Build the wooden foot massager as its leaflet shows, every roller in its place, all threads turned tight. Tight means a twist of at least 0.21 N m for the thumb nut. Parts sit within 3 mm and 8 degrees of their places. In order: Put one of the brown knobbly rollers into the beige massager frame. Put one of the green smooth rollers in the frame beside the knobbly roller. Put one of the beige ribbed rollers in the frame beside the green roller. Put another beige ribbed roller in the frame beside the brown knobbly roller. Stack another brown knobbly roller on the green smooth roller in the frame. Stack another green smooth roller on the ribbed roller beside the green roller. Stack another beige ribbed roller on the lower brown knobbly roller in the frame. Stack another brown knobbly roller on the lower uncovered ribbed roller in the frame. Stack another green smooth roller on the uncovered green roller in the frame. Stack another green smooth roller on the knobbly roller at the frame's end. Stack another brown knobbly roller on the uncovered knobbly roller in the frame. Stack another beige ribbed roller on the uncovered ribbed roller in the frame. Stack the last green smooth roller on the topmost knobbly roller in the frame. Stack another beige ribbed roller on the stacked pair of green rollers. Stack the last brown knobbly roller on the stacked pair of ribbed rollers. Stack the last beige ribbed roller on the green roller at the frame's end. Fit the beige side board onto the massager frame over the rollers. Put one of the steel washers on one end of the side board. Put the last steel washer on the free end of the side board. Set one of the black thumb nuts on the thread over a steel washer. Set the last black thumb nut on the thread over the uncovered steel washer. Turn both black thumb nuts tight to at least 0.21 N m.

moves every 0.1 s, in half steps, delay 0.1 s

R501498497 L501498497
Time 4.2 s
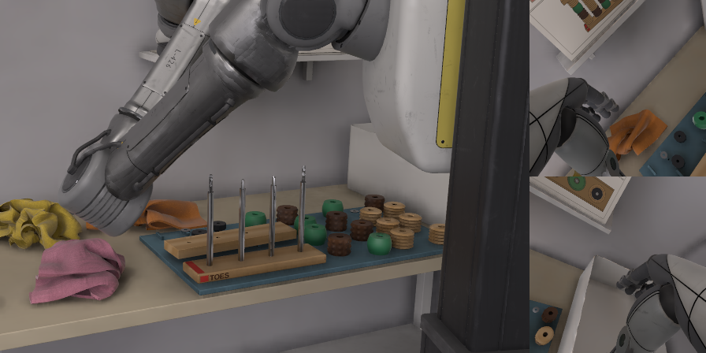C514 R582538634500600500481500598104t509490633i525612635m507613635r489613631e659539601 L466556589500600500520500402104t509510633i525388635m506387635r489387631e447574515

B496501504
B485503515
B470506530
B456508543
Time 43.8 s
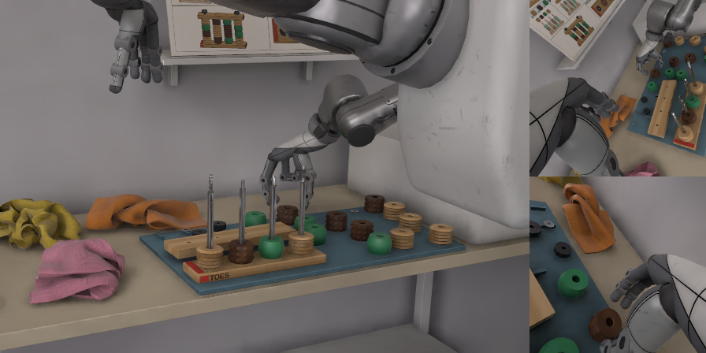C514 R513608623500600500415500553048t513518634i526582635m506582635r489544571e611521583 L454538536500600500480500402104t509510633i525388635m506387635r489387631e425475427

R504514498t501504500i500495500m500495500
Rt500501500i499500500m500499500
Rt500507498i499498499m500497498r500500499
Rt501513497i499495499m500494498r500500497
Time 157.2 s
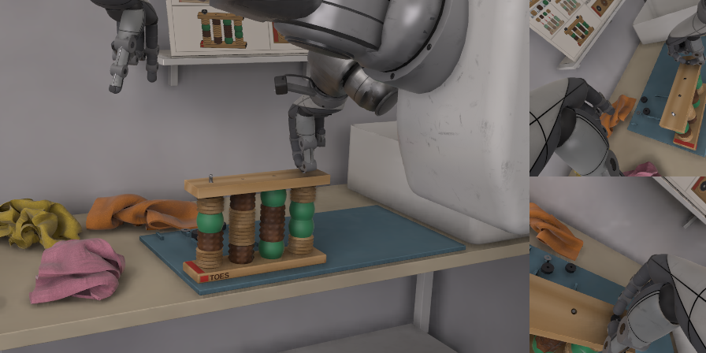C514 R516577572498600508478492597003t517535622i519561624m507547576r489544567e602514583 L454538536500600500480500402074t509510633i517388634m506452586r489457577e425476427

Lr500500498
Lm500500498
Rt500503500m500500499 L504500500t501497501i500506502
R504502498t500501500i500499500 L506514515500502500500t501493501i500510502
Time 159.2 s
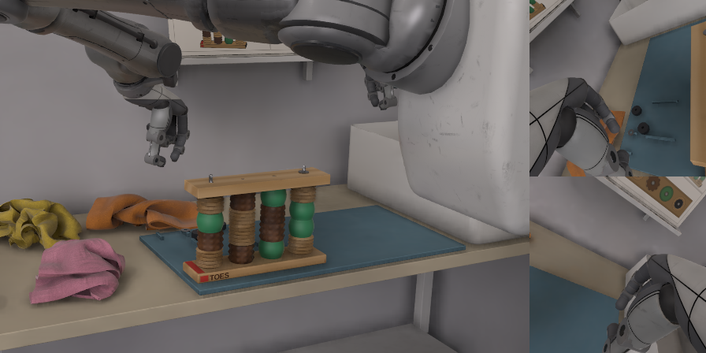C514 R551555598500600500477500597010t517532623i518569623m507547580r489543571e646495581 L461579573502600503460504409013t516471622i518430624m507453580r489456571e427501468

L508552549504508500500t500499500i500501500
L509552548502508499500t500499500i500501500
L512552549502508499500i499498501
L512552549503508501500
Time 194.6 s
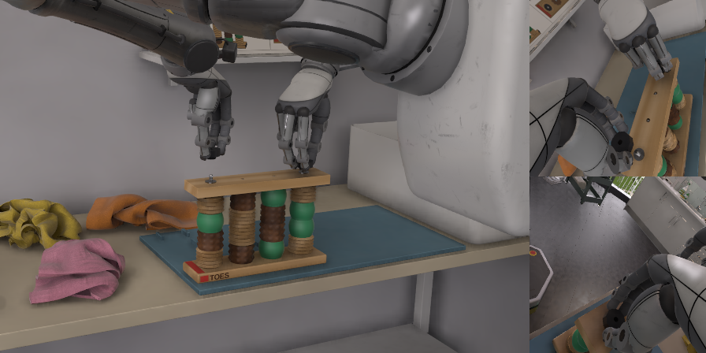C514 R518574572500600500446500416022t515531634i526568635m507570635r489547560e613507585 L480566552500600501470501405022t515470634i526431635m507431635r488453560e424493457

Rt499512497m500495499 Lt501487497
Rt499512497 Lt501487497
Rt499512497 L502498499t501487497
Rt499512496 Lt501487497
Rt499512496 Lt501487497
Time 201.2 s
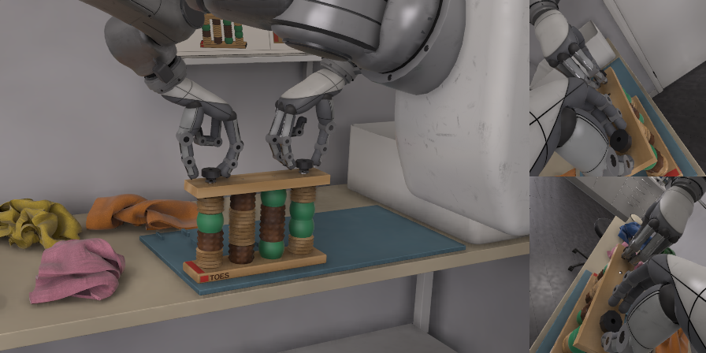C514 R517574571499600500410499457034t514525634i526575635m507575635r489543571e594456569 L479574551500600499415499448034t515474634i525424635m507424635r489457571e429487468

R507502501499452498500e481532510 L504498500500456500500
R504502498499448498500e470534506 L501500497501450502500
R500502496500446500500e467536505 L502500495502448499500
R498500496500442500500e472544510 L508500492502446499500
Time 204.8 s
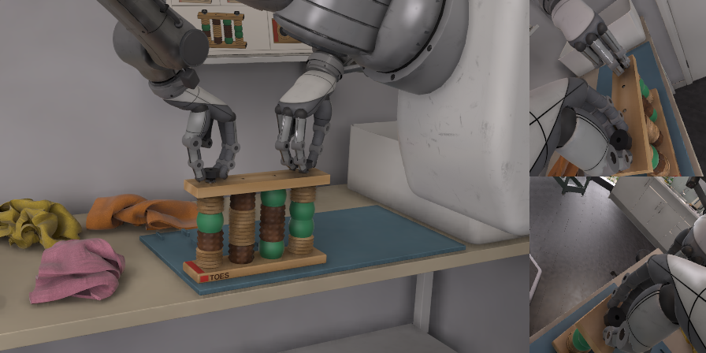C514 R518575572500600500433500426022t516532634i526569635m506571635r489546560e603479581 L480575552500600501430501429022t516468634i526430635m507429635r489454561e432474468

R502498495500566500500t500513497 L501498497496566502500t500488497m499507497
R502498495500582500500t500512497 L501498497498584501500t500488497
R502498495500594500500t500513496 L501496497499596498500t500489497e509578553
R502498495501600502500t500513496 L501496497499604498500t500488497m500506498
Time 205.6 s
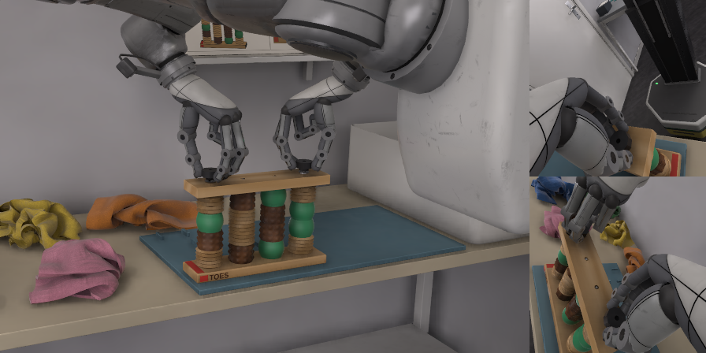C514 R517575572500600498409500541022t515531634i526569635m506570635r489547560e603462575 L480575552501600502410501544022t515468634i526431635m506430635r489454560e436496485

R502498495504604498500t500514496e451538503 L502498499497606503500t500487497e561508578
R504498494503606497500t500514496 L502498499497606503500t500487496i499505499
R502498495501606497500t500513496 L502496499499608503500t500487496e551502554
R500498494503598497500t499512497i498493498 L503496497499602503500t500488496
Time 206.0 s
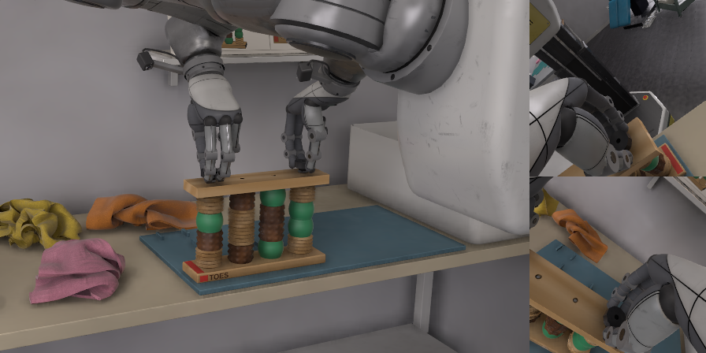C514 R517575572499600499462501592022t516532634i526570635m506571635r489547560e593466574 L480575552502600501465500594022t516468634i526430635m506430635r489454560e446498499

R502498495503564497500t499512497 L503496497500566504500t500488497
Rt499512497 L502496499500526504500t500488497
R503498497t499513497 Lt500488497
Rt499512497 Lt500488497
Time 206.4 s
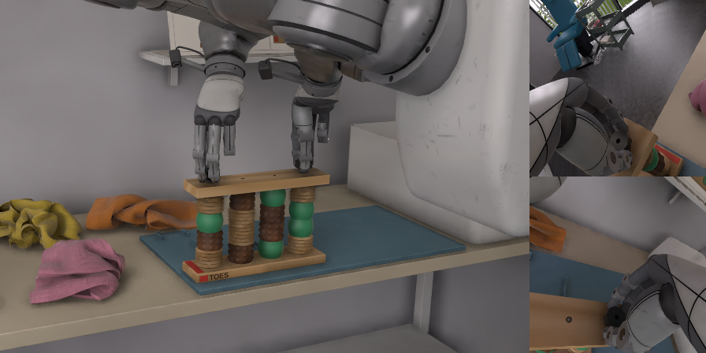C514 R517575572500600500499500600022t516532634i526570635m506571635r489547560e582466569 L480575552501600500504500600022t516468634i526430635m506430635r489454560e451497504

Rt499512497 Lt500488497i499506498
Rt499512497 Lt500488497
R503498497500494500500t499506498i499496499m500497499 L501496497500496500500t500494498i499503499m500503499
R503496497500486500500t500500499i500499500m500499500e509498505 L501496497500486500500t500500499i500500501m500501500
R503496497500458500500t500499500i500501500m500501500 L501496497500458500500t500501500i500499500m500499500
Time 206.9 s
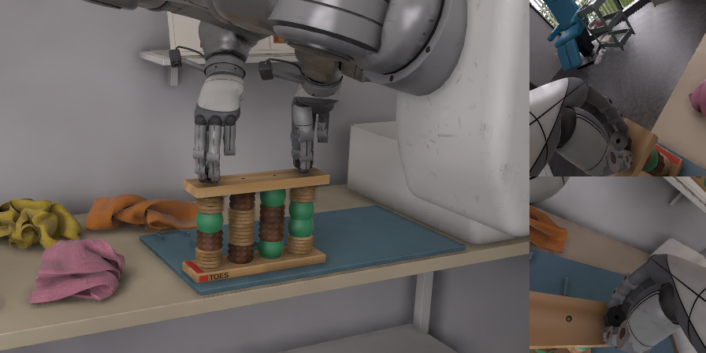C514 R517575572500600500497500600023t515532634i526570635m506571635r489547560e581466569 L480575552501600500501500600023t515469634i526430635m506429635r489454560e451498504

R504496498500420500500e566500527 L501496497500422500500i500499500e481500482
R504498498500394500500t500499500i500500499m500501499 L501496497500398500500i500499499m500499499
R504498498500386500500i500501500e602512535 L501496497500388500500t500500499i500499500m500498500e456498451
R504498498498384501500t499496500i500504500m500504500e597514529 L500498496500384500500t500503500i500496500m500496500
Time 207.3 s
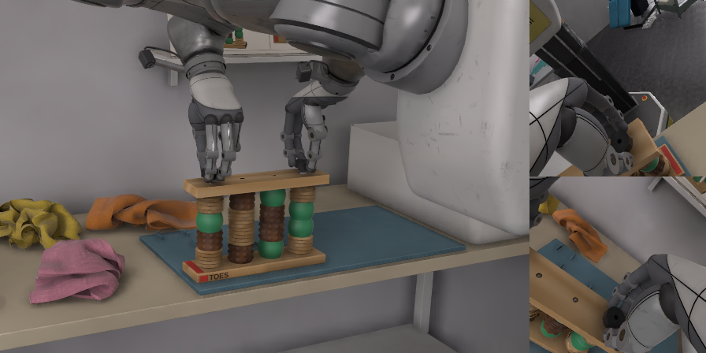C514 R517575572501600500443500582026t515530634i526573635m506572635r489547560e593466574 L480575552500600500447500585026t515471634i526429635m506428635r489454560e447497499

R504498498498384501500m500503500 L500498494502384499500m500497500
R504498498499382503500i500502500r500499502 L500498494502384499500r500500501e445482417
R502498499499382503500r500498505 L500498496501386497500r500502505e453468415
R503498501498384501500t500499500r500499506 L500498496501386497500t500501500r500501506
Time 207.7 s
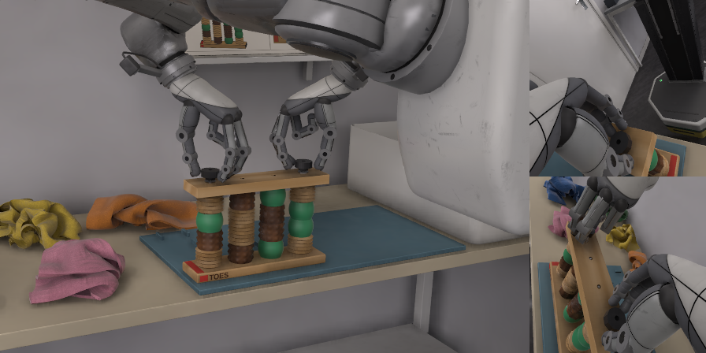C514 R517575572501600501401501515033t515527634i526576636m506576635r489546561e609467578 L480575552499600500402499519032t515473634i526425635m506425635r489454561e436494484

R503498501498384501500r500499506 L500498496502386499500r500501506e477438430
R503498501498402501500r500499505e457522501 L502498495504406498500r500501506
R504498500498436501500r500498504 L505496496504438498500
R504498500498462501500 L506496498502464499500r500501503
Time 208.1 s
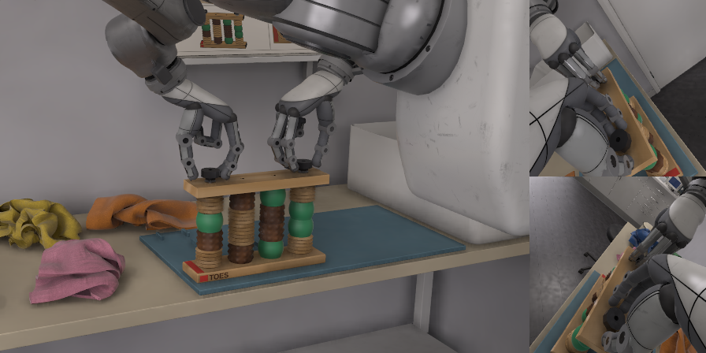C514 R517574572500600501416500446033t515526634i526576636m506576635r489544569e604469578 L479575552500600500414499449033t515474634i526425635m506425635r489456569e431482471

R502498499500470500500 L506498498502474499500
R501498497500472500500m501500501r500500501e479520502 L504498498503474501500
R501498497500474500500e484526504 L501498497501474502500e522456517
R504498498500474500500e487528505 L498498501501474502500e520464516
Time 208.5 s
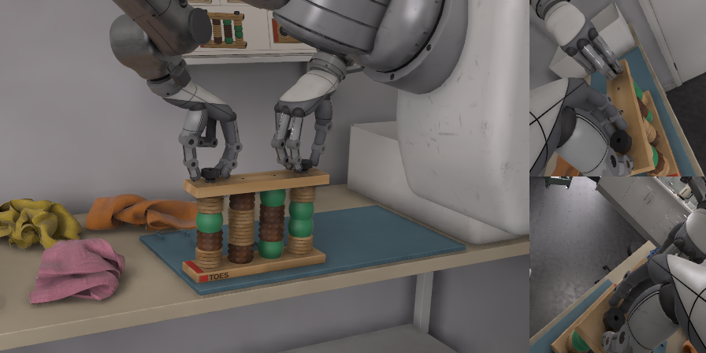C514 R517574572500600500430500429034t515526634i526576636m507576635r489543571e600471578 L480575552500600500426500432033t515474634i526425635m506425635r489457571e434472471

R502498499500474500500 L506500498500474500500
R502498499500474500500e483528505 L512500493499474498500
R499500498500458500500 L511502491499460498500
R499500498500438500500e452544499 L500500496502438499500
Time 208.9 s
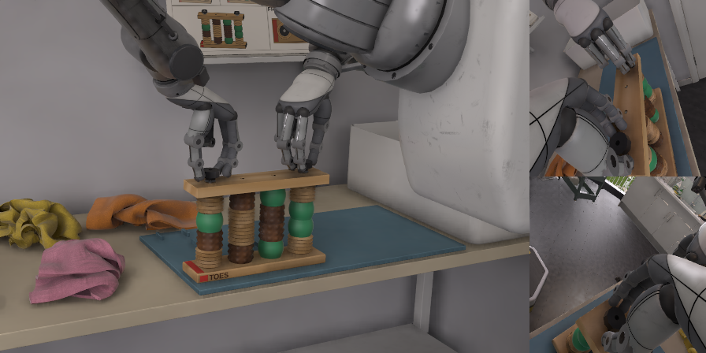C514 R518574573499600500445500416034t515526634i526576636m507576636r489543571e598475579 L481575552499600499440499420033t515474634i526425635m506425635r489457571e434470470

R497498497499422498500e440550493 L496498500503420501500
R501500497501408497500 L498496501503406501500
R503498501502396499500 L503496503503394501500e500572526
R502498499500388500500 L505498502503388501500
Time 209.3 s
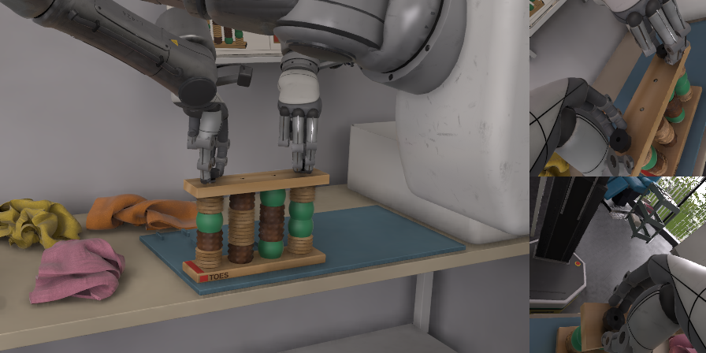C514 R517575572499600500501500400034t515526634i526576636m507576636r489543571e588483577 L480575551500600499495499400033t515474634i526425635m506425635r489457571e425492461

R501498497499386498500 L505498502501384502500e528536586
R501500497501386497500 L504498500499384503500
R501498497502390499500 L504496500499390503500
R501496497502426499500e450488465 L506498498500426504500e537514573
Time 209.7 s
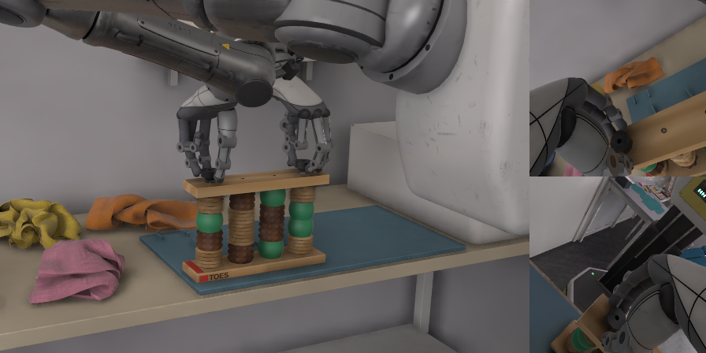C514 R517575573499600499573500432034t515526634i526576636m507576636r489543571e570486570 L480575552501600500570499429033t515474634i526425635m506425635r489457571e430501475

R503496497501470497500 L504498498498470505500
hold
hold
R502500499t500501500i500498500m500498500 L502500499t500499500i500501500
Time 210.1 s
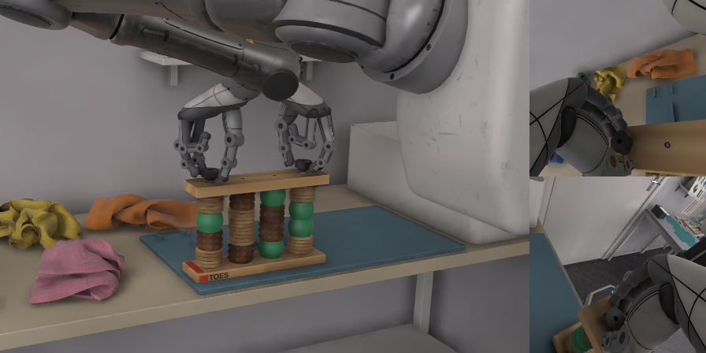C514 R517574572500600499587500450034t515526634i526576636m507576636r489543571e564484565 L480574552500600500584500446033t515474634i526425635m506425635r489457571e435502484

R502502499503500501500t501504500i500495500m500494500 Lt501496500i500504500m501504500
Ri500494500 L502500499i500504500m501507500
Rt501504501i500494500m500494500 Lt501496500i500505500m500504500
Rt501504500i500499499m500499499 Lt500501500i500505500m500504500
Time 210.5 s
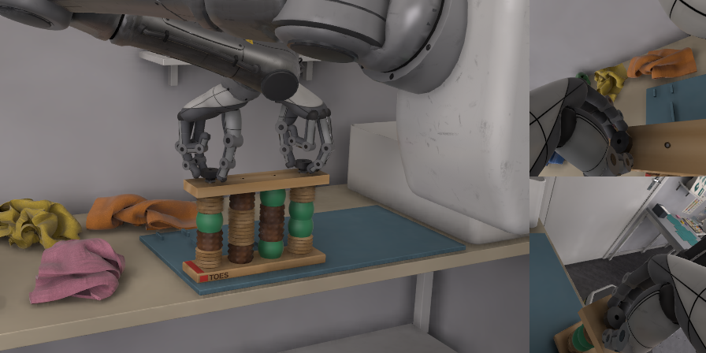C514 R517575572500600501587500450026t515529634i526571636m507571636r489543571e564484565 L480575552499600500584500446026t515471634i526429635m507429635r489457571e435502484

R503498501500508500500t500501500i500498500m500498499 L502498499499508498500i500505500m500499500
R503498501500546500500t500506498i499495499m499495498r500500499 L504500498499546498500t500495499i499501499m500502499
R504498498500588500500t501510497i499492498m499492497r500500497 L504500498500588500500t501489498i499503498m500504498r500499497e461484428
R506498498499610503500t501513496i498491497m499490496 L503498497500612500500t501487497i499505498m499506498r500500497
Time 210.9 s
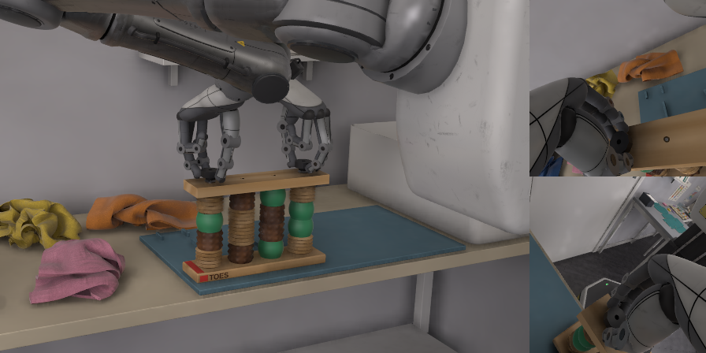C514 R517575573500600501574500433024t515531634i526570636m507571636r489543571e566485567 L480575552500600499571499429024t515470634i526430635m507430635r489457571e433502481

R506498500499616503500t501513497m500491497r500500497 L503496497502618499500t501488497i499507498r500500497
R506498500499618503500t501514497r500500497e592492544 L503496497502618499500t500488497m500506498r500500497e474464422
R506498500498616501500t501514496i499492498r500500497 L502498495501614497500t500488497i499507498r500500497
R506496500498598501500t501514496r500500497 L501496497501596497500t500489497r500500497
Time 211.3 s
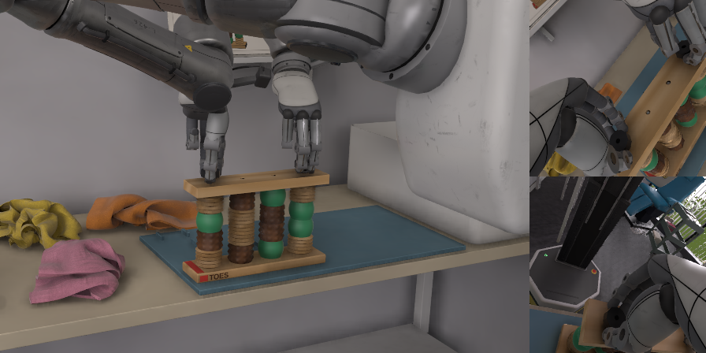C514 R517575572501600501502501400022t515531634i525569635m507569635r489543566e582485576 L480575552498600499496499400022t516468634i526430635m506430635r489456566e426496464

R506498500499578503500t501514496r500501497 L501496497501578497500t500489497m500507498r500499497e516426513
R506498498499568503500t501513496r500501497 L503498497501568497500t500489497r500499497
R506496498499560503500t500513496r500501497 L503498497499558498500t500489497r500499497
R506498498501548502500t500513496r500501498 L498496501500544500500t500489497r500499498e563394571
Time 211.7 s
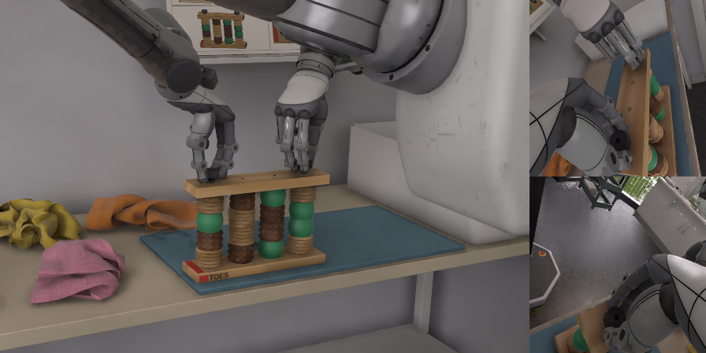C514 R517575572501600500449501414022t515531634i526570636m507569636r489544563e597480580 L480575552500600500443500418022t516468634i526431635m507430635r489455563e428481464

R504498500501536502500t500513496 L497496503502532504500t499489497e534456544
R504498498500532500500t500514496r500502499 L504498498501530502500t499490497i498508498r500498499e496522510
R503498497500530500500t500513497 L504498494498530501500t499490497
R503496497500530500500t500513497 L503496492497532499500t499489497
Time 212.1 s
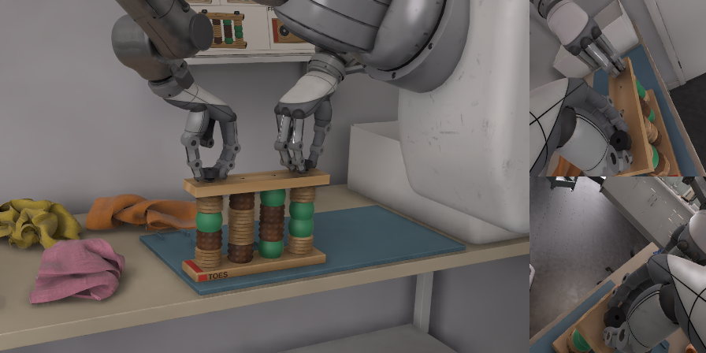C514 R517575572501600500428501431022t515531634i526570636m507570636r489546561e603477580 L480575552499600501425500434022t515468634i526430635m507430635r489453561e435470472

R504498498500530500500t500513496 L502496495498530501500t499489497
R504498498501532502500t500513496 L502498495500532500500t499489497
R504498498501556502500t500513496 L501498497498554501500t499489497e496560521
R503498497500588500500t500513496 L501498497498588501500t499489497
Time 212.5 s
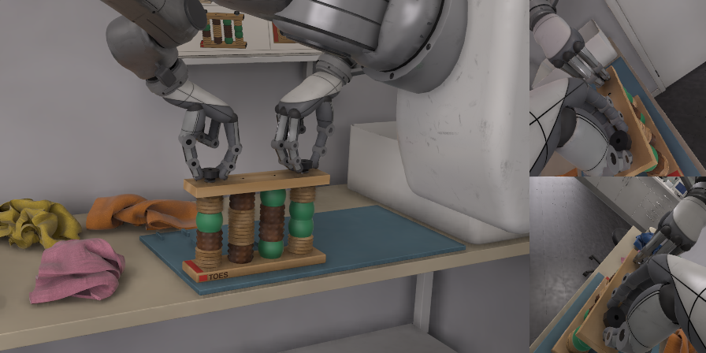C514 R517575572500600500414500449022t515531634i526570636m507570636r489547560e607475580 L480575552500600501411500454022t516468633i525430635m506430635r489453560e431481470

R503498497500610500500t500513497 L501498497500610500500t498490497e523568570
R502498495500616500500t500514497 L501498497500616500500t498489497
R500496496500616500500t500514497e446458475 L502498499498616501500t498489497i499507498e553538595
R500496496502618499500t500515496m499493498e447492488 L502498499498618501500t498489497
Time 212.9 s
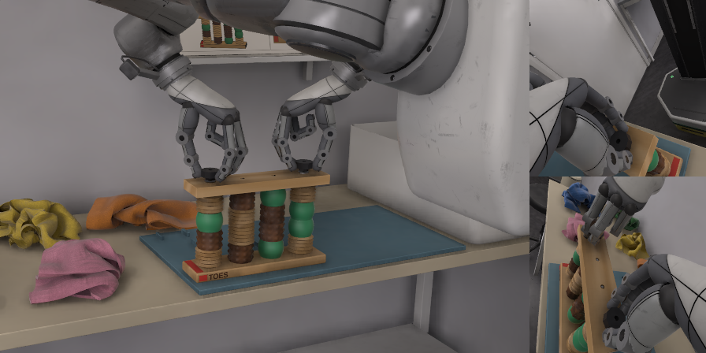C514 R517575572500600498403500523022t515530634i526569635m507569635r489547560e606465577 L480575552500600501404500528022t515469634i525431635m506431635r489453560e434493481

R501498497504618498500t500516496e454532504 L502498499499618503500t498489497e566514589
R505500496503618497500t500516496m500494498e439538500 L502498499499618503500t498488497e566502579
R504498494501616497500t500516495 L502498499500616504500t498488497
R501498493501614497500t500515496e397506467 L504498498502614504500t498488497e550500551
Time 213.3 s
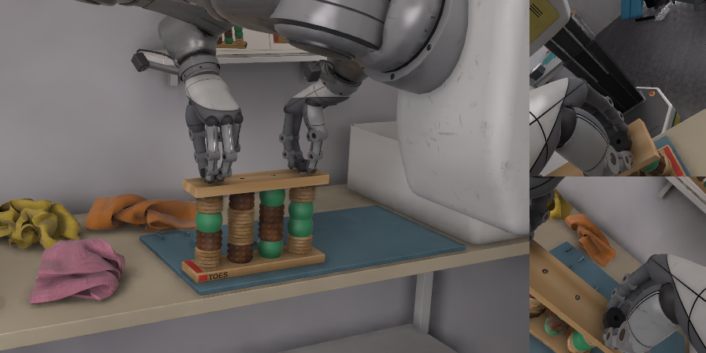C514 R517575572499600498452501588022t515531634i526569635m507569636r489547560e597467576 L480575552502600500457501590022t515469634i525431635m507431635r489453560e445496498

R501498493503584497500t500514496 L504496498501584502500t498488497i499506499
R501498493504540498500t500514496 L504496498499540503500t498488497
R502498495502510499500t500514496m499493497 Lt497488497
Rt500514496 L503498501t497488496
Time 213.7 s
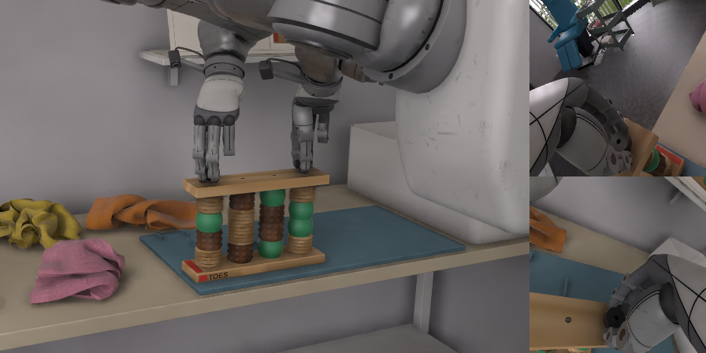C514 R517575572499600500499500600022t515531634i526569636m507569636r489547560e583468571 L480575552502600499504501600022t515469634i526431635m507431635r489453560e451496504

Rt500514496 Lt497488497
Rt499514496 Lt497489497i499507498e500514500
Rt499514496 Lt497489497e497526497
Rt499513497e500506500 Lt497490497e494538496
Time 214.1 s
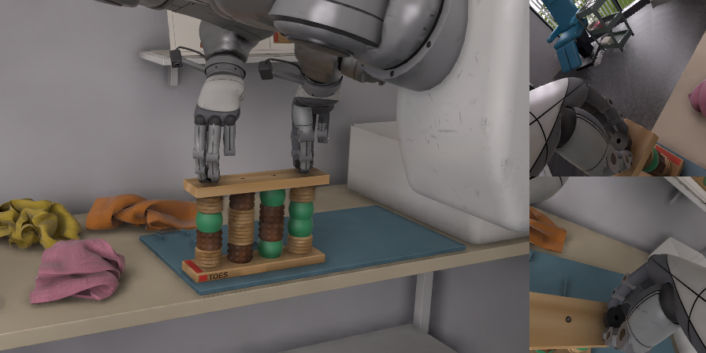C514 R517575572500600500498500600022t515531634i526570636m506569636r489547560e582468571 L480575552501600499504501600022t515469634i526431636m507431635r489453560e451497504

R503498497500494500500t500506499i499496499m500497499 L503496497501494502500t498495499i499503499m500503499
R501496497500484500500t500500499i500501500m500501500 L501496497501484502500t500499500i500499500m500499500e502500504
R502496499500456500500t500499500 L501496497500456500500t500500499e498482496
R502496499500420500500e570502527 L501496497502420499500t500500499i500499500m500499500
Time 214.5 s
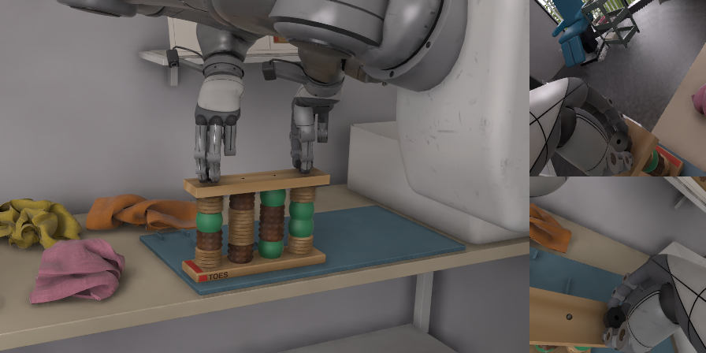C514 R517575572500600500490500599025t515530634i526571636m506571636r489547560e583467571 L480575552500600500495500600024t515470634i526430636m507430635r489453560e450500503

R504498498498396501500t500499500i500501500m500501500 L500496496502394499500i500499500m500499500
R504496498498386501500t500498500e601508533 L498494496500386500500t500499500i500498500m500498500
R504500498499384503500t499496500i500505500m500505500r500499501 L498500494499386498500t500503500i500496500m500496500e445516432
R504498500499384503500m500505499r500498505 L500498494501384497500
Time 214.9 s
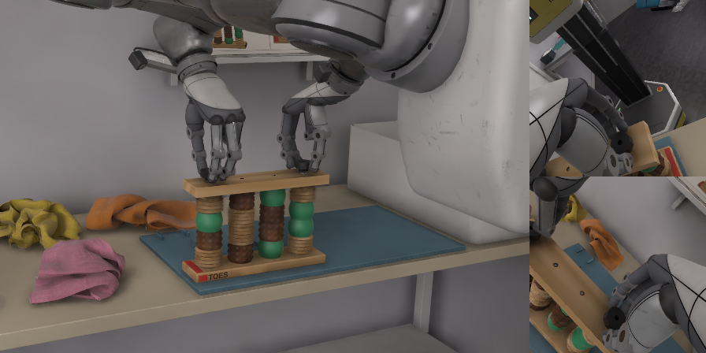C514 R517575572501600500426501567028t515528634i526573636m506572636r489547560e599468577 L480575552499600500430499571028t515472634i526428636m507428635r489453560e444498496

R504498500498386501500t500498500m500503499r500499506 L499500492501384497500e444490413
R503496501498386501500r500499506 L500498494502384499500i500498500m500499500r500502504e452470412
R501496502499386503500r500499505 L500498496502384499500t500500501m500499500r500501505
R503496501498386501500i500499500r500499504 L500498496502386499500r500501506e473446425
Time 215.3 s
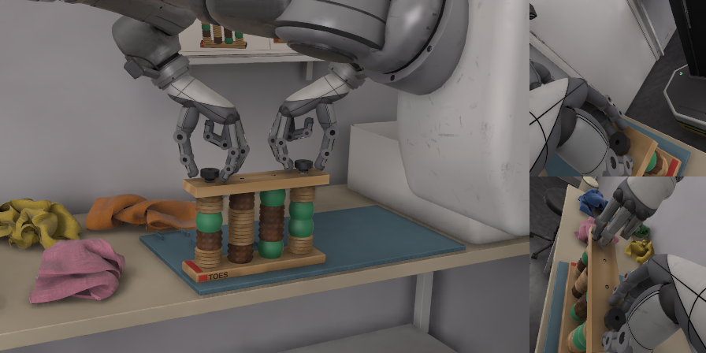C514 R517575572501600501400501491034t515526634i526576636m506576635r489545567e609467578 L479575552498600500400498496033t515474633i526424636m507425635r489454563e432495478

R503496501498402501500r500499503 L503496497504402498500r500501506
R503496501497428499500e457522501 L505496496504428498500
R503498501497446499500 L506498498504446498500r500502503
R501498502498452501500e474538506 L504498498502452499500e512452502
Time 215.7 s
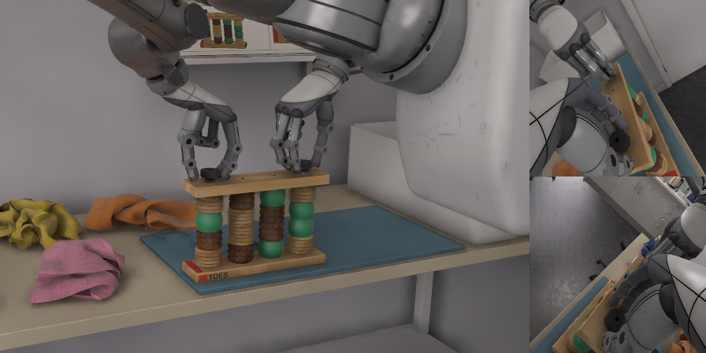C514 R518574572500600501425501434034t515526634i526575636m506576635r489543571e601469577 L479575552499600500421499438034t514474634i526424636m507424635r489456569e429483467

R501500502500454500500e478546509 L507498495502452499500
R500498500500446500500e473554509 L510500493500446500500r500500501
R499498498499436498500 L508502494500436500500
R499498498499428498500 L501500497502426499500
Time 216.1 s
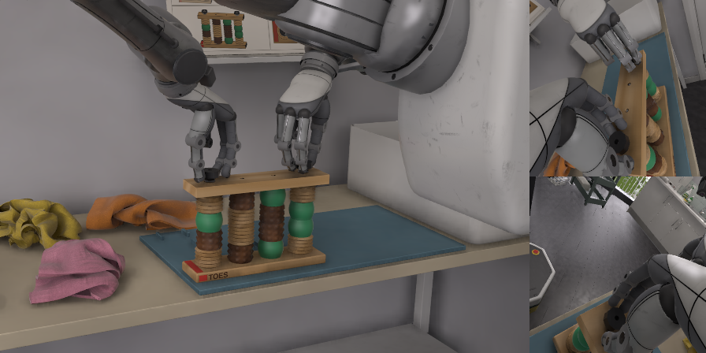C514 R518575572500600500454500411034t515526634i526575636m506576635r489543571e597476578 L480575551498600499449498414034t514474634i526424636m507424635r489457571e429481464

R499498498500414500500e427542485 L499498498504412498500e487580490
R500498500500400500500e418554480 L502498499503398501500
R502498499502390499500 L505498502503390501500
R502500499501388497500 L507498501501386502500i500501500
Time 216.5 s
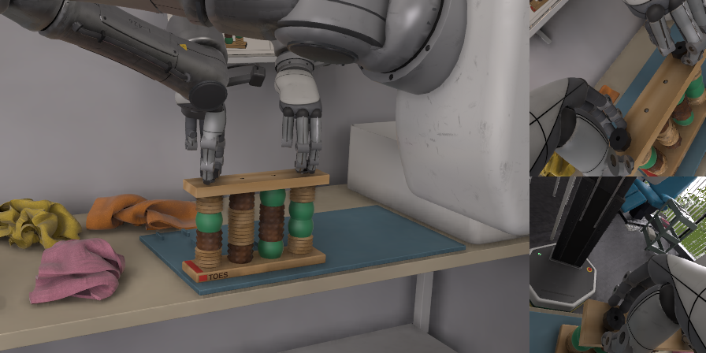C514 R517574572499600500517500402034t515526634i526575636m506576635r489543571e584484576 L480575551500600499512499401034t514474634i526424636m507424635r489457571e425496462

R499498498501386497500 L504498500501386502500e538534599
R498498496501388497500 L504498500499386503500
R500496496502418499500 L504498498499418503500e541514581
R502498495502462499500 L506498498497462503500
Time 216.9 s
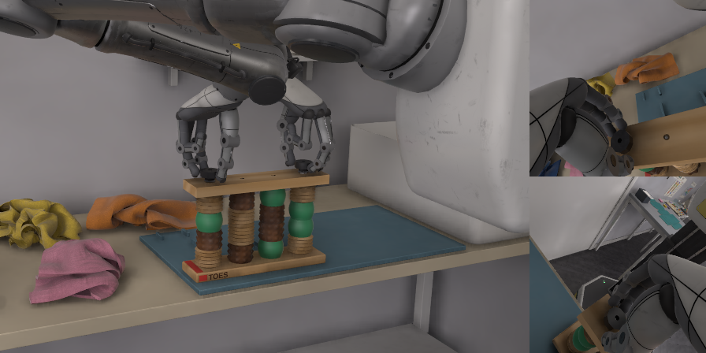C514 R517575573500600500582500443034t515526634i526575636m506576635r489543571e568486568 L480575552501600501579499439033t514474634i526425636m507424635r489457571e432504479

L504498498
R502498499
hold
Ri500498500 Lt500499500i500501500
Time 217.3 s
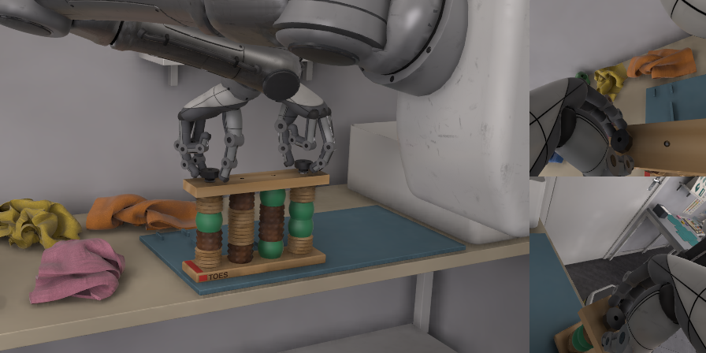C514 R517575572500600501587500450034t515526634i526575636m506576635r489543571e565485566 L480575552500600500584500446033t514474634i526425636m507424635r489457571e435505483

Rt501504500i500495500m501496500 L502500499t501495500i500505500m500504500
R504500498498500501500i500494499m501493500 L501500502t501495500i500506500m500505500
Rt501504500i500494499m500495500 L502500504t501495500i500506500m500505500
Rt501503500i500499500m499500500 Lt501496500i499500500m500505500
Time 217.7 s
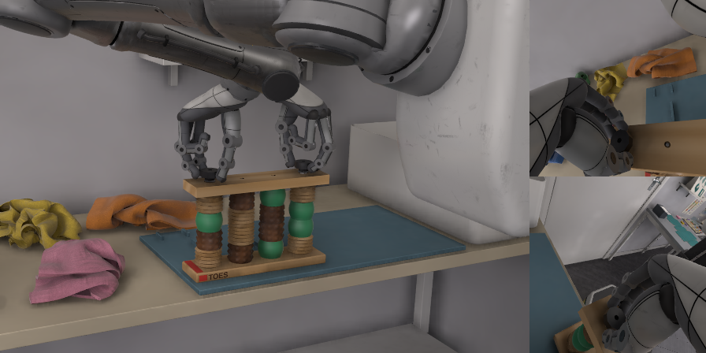C514 R517575572500600500587500450026t515529634i526570635m507572635r489543571e565485566 L480575552500600499584500446025t515470634i526429636m507428635r489457571e435505484

Rt500501500m500501500 Lt500498499i499502499m500501499
R503498501500502500500t500503499i499498499m500497499 L504498498500502500500t501492498i499505499m500503499r500500498
R504500500500530500500t500508498i499494498m500494498r500500497 L504500498500530500500t501487496i499508498m500505497r500500497
R504500498500570500500t501513497i499492498m500492498e527520523 L504500498500570500500t501486496i499508498m500507498r500500497
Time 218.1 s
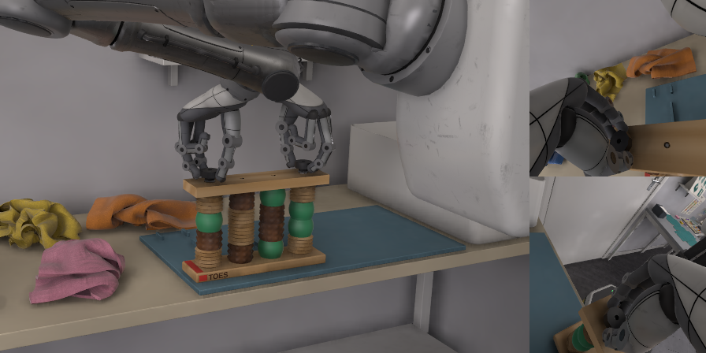C514 R517575572500600500586500448024t515531634i526570635m507572635r489543571e565485566 L480575553500600499583500444023t515469634i525430636m507429635r489457570e435505484

R504498498500598500500t501512497r500500497 L503498497500598500500t501486496i499508498m500507498r500500497
R506498498500606500500t500512497m500492498r500500497 L503498497502606499500t501486496r500500497e460474411
R506498500501608502500t500511497i498493498r500500497 L503498497502608499500t501486497r500500497
R506498500499608503500t500512497r500500497 L503498497501608497500t501486497r500499497
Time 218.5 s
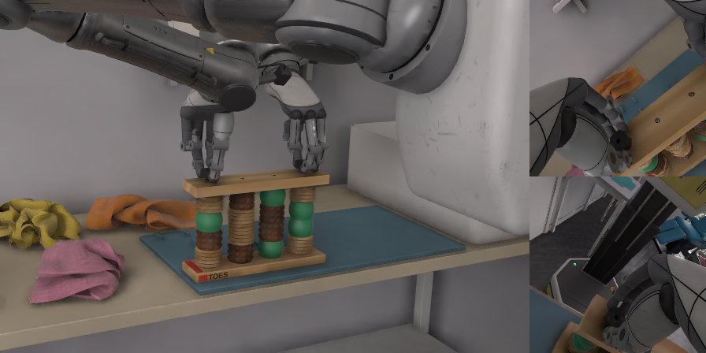C514 R517575572501600501535500406022t515532634i526569635m507571635r490543567e575487572 L480575552499600499530500405022t515468634i526431636m507429635r489457566e428501470

R506498498499606503500t500512496r500501497e590486534 L502498495499606498500t500487497r500499497
R506498498499604503500t500512496r500501497 L502500495499604498500t500487496r500499497
R504498498499586503500t500512496r500501497 L503500497501584497500t500487496r500499497e522410526
R504498500499560503500t500512497 L502498499501558497500t500487496
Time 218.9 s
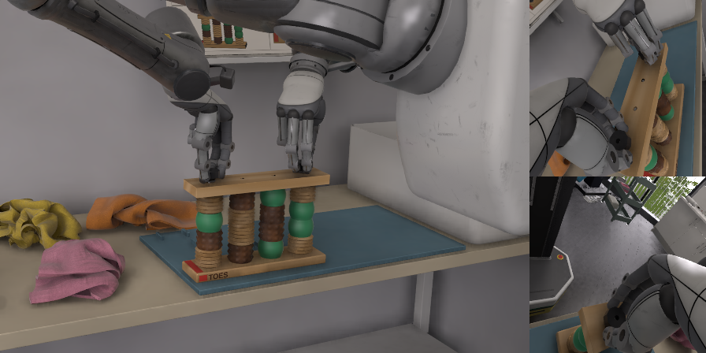C514 R518575572501600500462501407022t516532633i526569635m507571635r489544563e594483579 L480575552498600500457499410022t516468634i526430636m507429635r489455562e426490461

R504498500499542503500t500512497r500501498 L502498499499542498500t500487496r500499499
R504498498501536502500t500512497r499502499 L499498498500536500500t500487496r500499499e542430552
R504498498501536502500t500512497 L500498500501532502500t500487496m500507497e520480531
R504498498500536500500t500512497 L503498497499534503500t500487496
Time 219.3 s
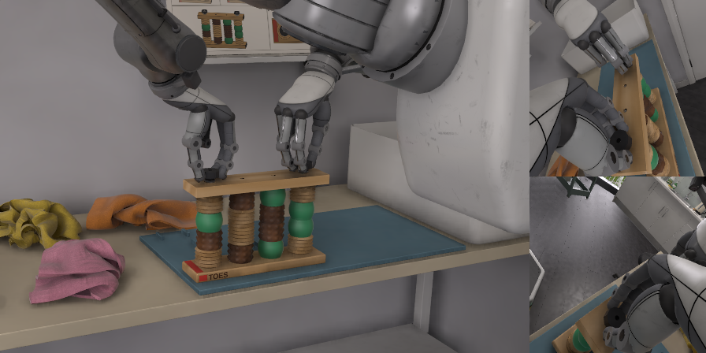C514 R517575572500600500436500423022t515532634i526569635m507571635r489546560e603480581 L479575552500600501432501427022t516468634i526430636m507429635r489454560e433473469

R503498497500548500500t500512497 L503500497498548501500t500487496
R503498497500568500500t500511497 L501498497498570501500t500487497
R503498497500584500500t500512497 L503498497498586501500t500487497e496584532
R505498496500596500500t500512497i499494498 L503498497498598501500t500487497
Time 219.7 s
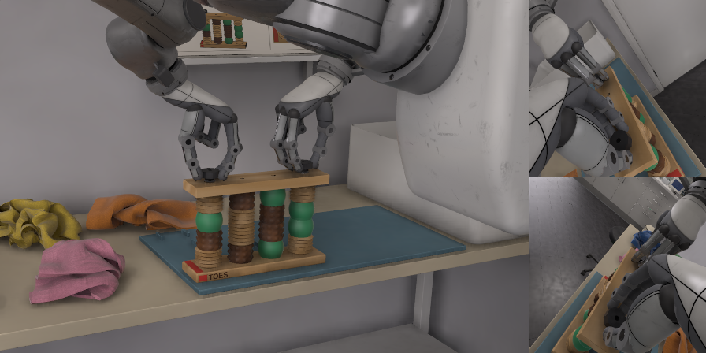C514 R517575572500600500411500455022t515532634i526569635m507571636r489547560e608476581 L480575552499600501409500459022t516468634i526430636m507429635r489454560e430484469

R505498496503604501500t500512497 L503498497497604499500t500487497e530556576
R502498495503606501500t500512497 L501498497499606498500t500486496
R501498497503606501500t500512497e440456471 L502498499500606500500t500486496e551534589
R501498497502606499500t500512497e445488484 L502498499499606503500t500486496
